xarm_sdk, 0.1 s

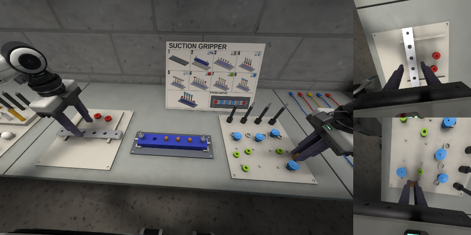R 382 -408 25, -1 0 -100, 100 -1 -1, 12. L 436 377 58, 0 0 -100, 100 0 0, 60. Base. Head 3 47. Camera 149 5 445, 68 4 -74, 6 -100 0
right.set_servo_cartesian([382.5, -407.6, 25.4, -179.7, 0.2, 89.4])
right.set_gripper_position(83)
left.set_servo_cartesian([436.3, 376.9, 58.4, 179.8, 0.0, 89.9])
left.set_gripper_position(397)
base.move(0.0, 0.0, 0.0)
head.move(3.4, 47.3)

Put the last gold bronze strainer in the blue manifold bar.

right.set_servo_cartesian([382.5, -407.6, 36.4, -179.7, 0.2, 89.4])
right.set_gripper_position(3)
